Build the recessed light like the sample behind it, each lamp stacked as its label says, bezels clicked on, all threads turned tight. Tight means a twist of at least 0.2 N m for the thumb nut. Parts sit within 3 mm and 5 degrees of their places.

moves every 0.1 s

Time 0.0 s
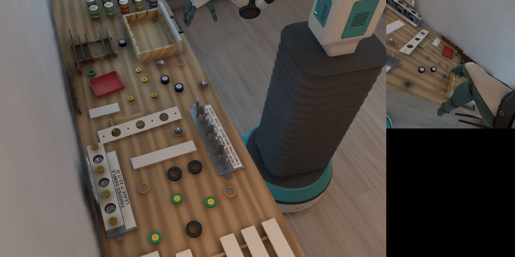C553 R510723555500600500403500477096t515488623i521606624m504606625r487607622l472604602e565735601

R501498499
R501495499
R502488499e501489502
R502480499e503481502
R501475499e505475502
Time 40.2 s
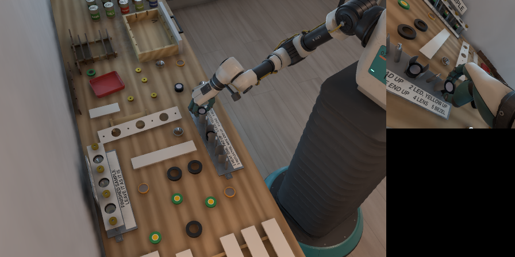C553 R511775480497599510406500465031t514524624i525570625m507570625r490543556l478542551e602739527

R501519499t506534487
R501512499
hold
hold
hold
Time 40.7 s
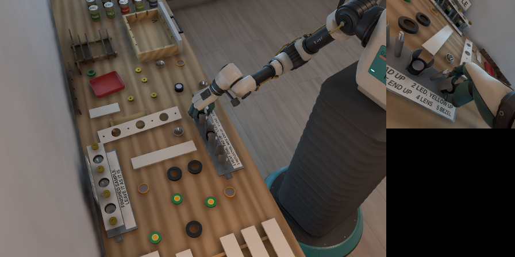C553 R511781481497599510406500465031t515524624i525570625m507570625r490543556l478542551e604741524

Rt502518496i498490498m500491497
Rt499500500i500499500m500499500
Rt500498500i500502500m500502500
Rt500496500i500504500m500504500
Rt501490500i500510500m500510500r500499502l500499501
Rt501486500i499514500m500514500r500500504l501497503
Rt500491500i499509500m500509500r500499506l500499504
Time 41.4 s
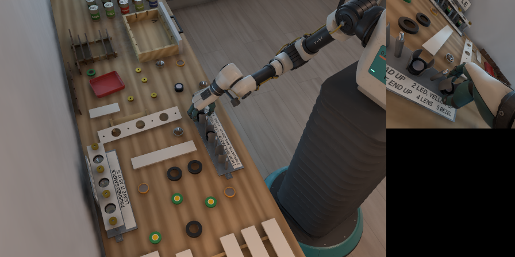C553 R511781480497599510406500465052t515513625i525580626m507580626r490542558l478540552e604741525

Rt500497500i499503500r500499506l501499503
Rm499499500r500497508l500501504
Rr500498508l501499504
R500496500r500499509l501499504
R500489500
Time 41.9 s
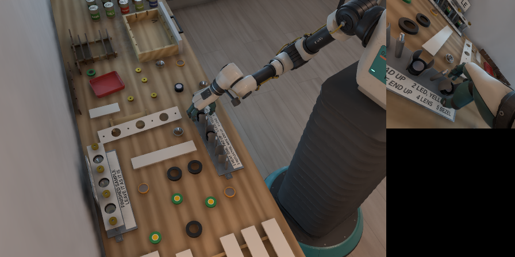C553 R511780480496599510406500465058t515510624i524584626m506583626r490539568l479539559e604740525

R500475500l500500501
R499459500500499500500r500501498
R496455506499497500500r500501496
R489462515497493499500
R483471523496490498500r500500498
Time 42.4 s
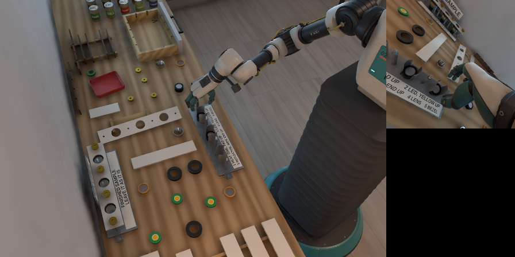C553 R509765483496600508408500461058t515510624i524583626m506583626r490541568l479539559e596729538

R478481531496487497500r500500498
R475491537496484497500
R474497541497484498500
R473497545498484501500
R475498547501485502500
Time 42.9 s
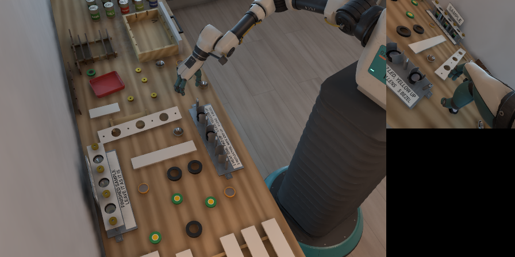C553 R497760502499600503421500439058t515510624i524583626m506583626r490541566l479539559e583691556

R477499549503486503500
R480506547503486504500
R485518539503488504500
R491529526502491502500
R497528512
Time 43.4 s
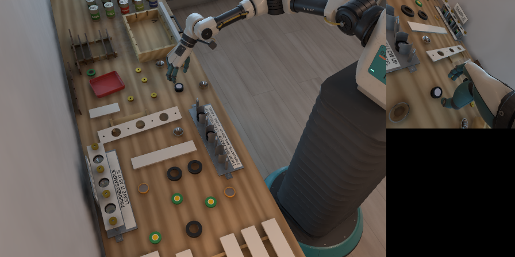C553 R487767523492600505435499424058t515510624i524583626m506583626r490541566l479539559e582698551

R500518502
R501508499
R501503499501500501500
hold
hold
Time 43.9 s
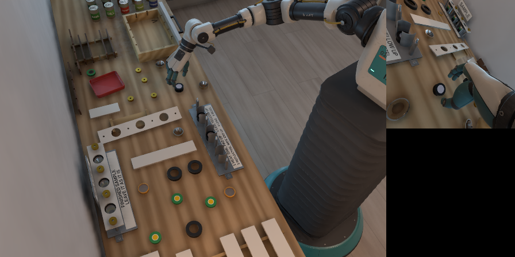C553 R486773524492599506436500423058t515510624i524583626m506583626r490541566l479539559e582705548

hold
hold
hold
R502497500
hold
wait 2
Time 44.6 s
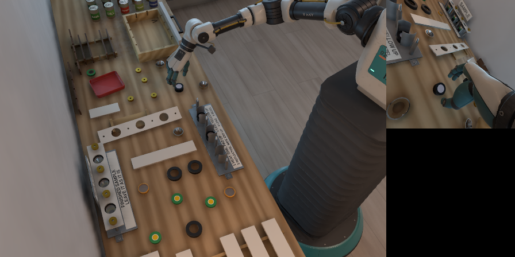C553 R486773524492599506436500423058t515510624i524583626m506583626r490541566l479539559e582704548

R502509500t500505500i500496500m500495500
R502520500
R502525499i500496500m500495500
R501520498m500498499
R501513498t501514498i500493499m500493498r500500498l500500499
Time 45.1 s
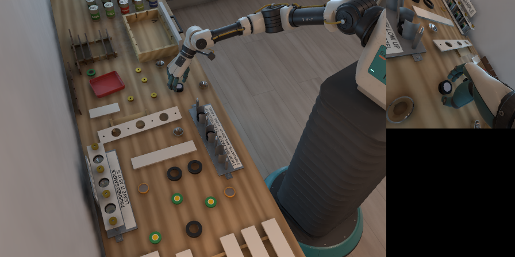C553 R487782524492599506436500423048t515515624i524579626m506577625r490541566l479539559e582711544

R502508499t500506499i500496499m500496499r500500499l501500500
Rt501517497i499490498m500492498r500500498l501500498
Rt499494501i500502500m500503501r500500501l500500501
Rt499492501m501505501l500500501
Rt499490501i500504501m501506501
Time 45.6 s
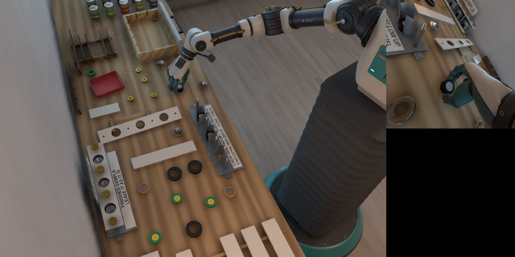C553 R487784524492599506436500423043t515518624i524576625m506577625r490540566l479539559e582713542

Rt500496500m500502500
R501498499t501506500i500496500m500495500
Rt501507500m500495500
Ri500495500m500495500
Rt500504500i500495500m500495500
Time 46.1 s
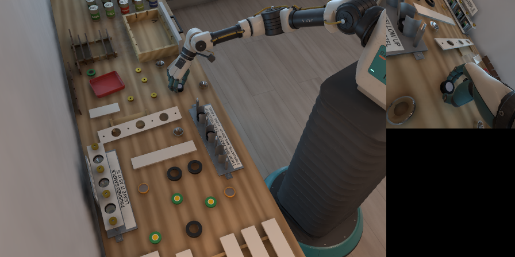C553 R487784524492599506436500423036t515521624i523573625m506573625r490541566l479539560e582713542

Rt500504500i500495500m500495500
Rt500499500i501500500m500498500
Rt501513497i499495499m500495498r500500499l500500499
Rt502526492i499488497m499490496r500500497l500500497
Rt503536487i498483495m499484494l501500497
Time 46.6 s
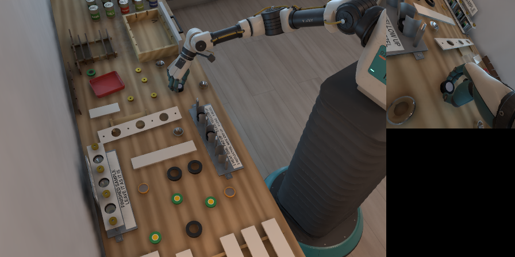C553 R487784524492599506436500423032t515523624i524571625m506571625r490541564l478539558e582713542

Rt503534488i498483495r500500497
R501494499i497481495m500483494r500500497l501501497
R501486499
R501472500t504534488r500500497
R501457500r500500497l500500498
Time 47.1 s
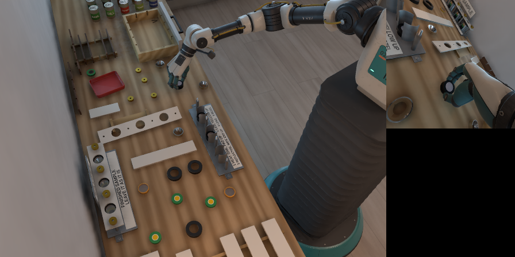C553 R487777524492599506436500423031t515524624i524570625m506570625r490540560l479540554e582710545

R504449493500501500500
R509449480500503500500t504534487r500501497l500500498
R516463464500505499500
R521479451500507499500
R523493444500508499500r500501499l500501499
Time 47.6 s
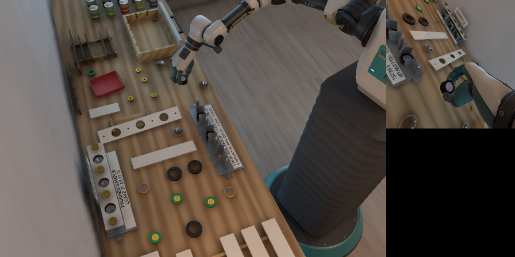C553 R493760510493599508431501428031t515524624i524570626m506570625r490541557l479540552e581686556

R524498442499508500500
R522498443499508501500
R522498445500508501500r499501499l500501499
R521498445500508500500
R520498448500508500500
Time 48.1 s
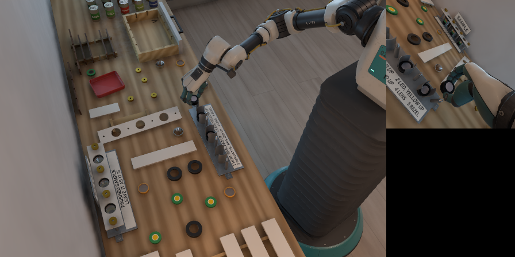C553 R503760482493599508421500438031t515524624i524570626m506570625r490543556l478542551e589718544

R516498458500506500500
R512499471500504500500
R507499484500502500500
hold
hold
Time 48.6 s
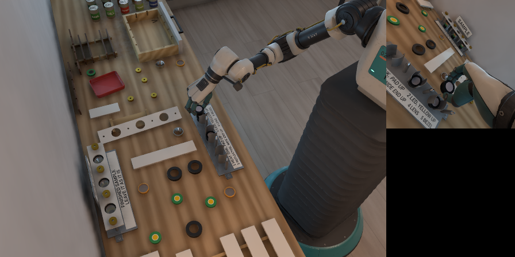C553 R507760472494599508418500443031t515524624i524570626m506570625r490543556l478542551e592734527

hold
hold
hold
R500499499
R500500499
hold
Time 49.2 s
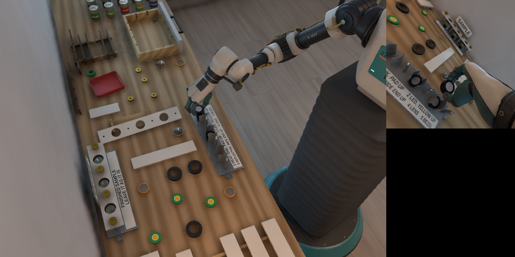C553 R507760472494599508418500443031t515524624i524570626m506570625r490543556l478542551e592734527

hold
hold
B501503499
B503510495
B507521489
R502497496501500500500 B512533483
